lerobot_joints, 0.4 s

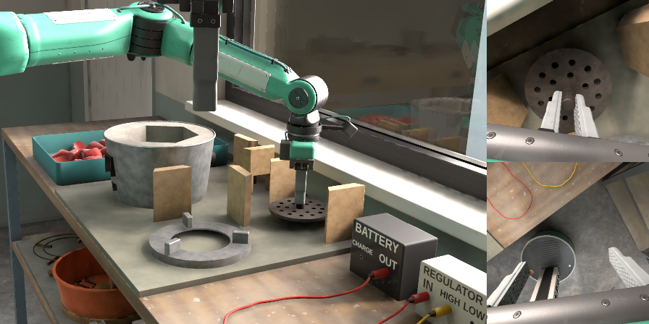R joints -22 136 38 107 -48 84 -141, 498 -294 398, 0 0 -100, 0 -100 0, 110. L joints 95 41 -112 74 99 -74 20, 706 335 70, 0 1 -100, -18 -98 -1, 17. Torso joints 622. Base. Camera 488 -933 507, 8 96 -28, 100 -7 3
{"right_j1.pos": -22.0, "right_j2.pos": 136.2, "right_j3.pos": 38.4, "right_j4.pos": 107.1, "right_j5.pos": -47.7, "right_j6.pos": 84.3, "right_j7.pos": -140.6, "right_grip.pos": 100, "left_j1.pos": 95.5, "left_j2.pos": 40.7, "left_j3.pos": -112.2, "left_j4.pos": 73.6, "left_j5.pos": 99.0, "left_j6.pos": -73.5, "left_j7.pos": 20.5, "left_grip.pos": 16, "t1.pos": 622.1, "forward.pos": 0.0, "left.pos": 0.0, "turn_left.pos": 0.0}

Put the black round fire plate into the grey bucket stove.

{"right_j1.pos": -22.0, "right_j2.pos": 136.2, "right_j3.pos": 38.3, "right_j4.pos": 107.2, "right_j5.pos": -47.7, "right_j6.pos": 84.3, "right_j7.pos": -140.6, "right_grip.pos": 100, "left_j1.pos": 103.9, "left_j2.pos": 44.4, "left_j3.pos": -110.2, "left_j4.pos": 78.5, "left_j5.pos": 101.4, "left_j6.pos": -81.9, "left_j7.pos": 18.3, "left_grip.pos": 0, "t1.pos": 622.6, "forward.pos": 0.0, "left.pos": 0.0, "turn_left.pos": 0.0}
